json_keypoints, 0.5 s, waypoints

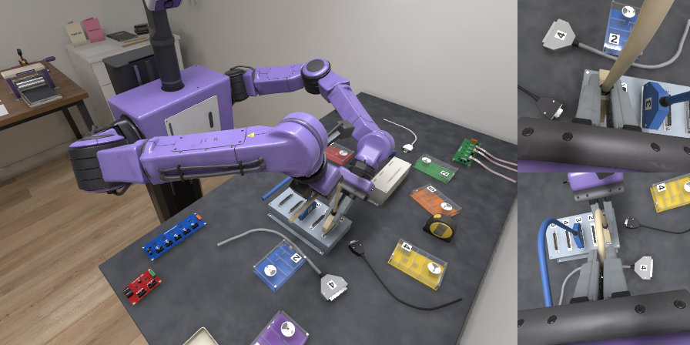R 597 -36 260, 3 53 -85, 100 -6 0, 8. L 605 51 100, -5 -72 -69, -100 7 0, 14. Base. Camera 768 -433 681, -49 56 -67, 76 65 -1
{"right": {"points": [593.5, -100.4, 361.1, 583.4, -35.5, 259.7, 611.6, -37.3, 259.6]}, "left": {"points": [611.1, 137.0, 183.1, 588.2, 51.9, 99.9, 621.9, 49.7, 99.7]}, "base": [0.0, 0.0, 0.000]}

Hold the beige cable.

{"right": {"points": [593.9, -100.0, 356.5, 587.9, -35.3, 255.0, 608.0, -36.6, 255.0]}, "left": {"points": [611.2, 137.8, 179.1, 595.7, 52.0, 95.9, 615.7, 50.8, 95.9]}}
